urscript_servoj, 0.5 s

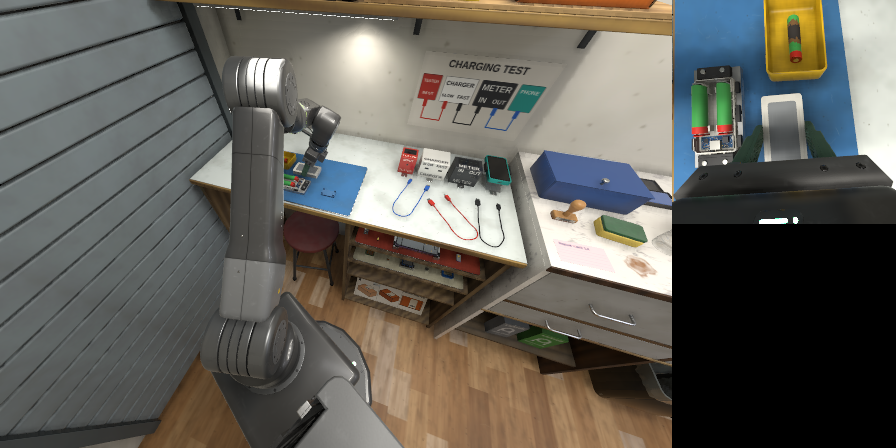R joints 51 54 57 26 66 -89, 490 -482 27, 36 19 -91, 46 -89 0, 57. Torso joints 428. Base. Camera -115 -55 602, 44 -43 -79, -70 -72 0
servoj([0.8911, 0.9500, 1.0015, 0.4591, 1.1454, -1.5568])
rq_move(123)
set_torso([0.428])
set_base([0.000, 0.000, 0.0000])

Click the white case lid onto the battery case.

servoj([0.8465, 0.7901, 1.1538, 0.4570, 1.1325, -1.5129])
rq_move(145)
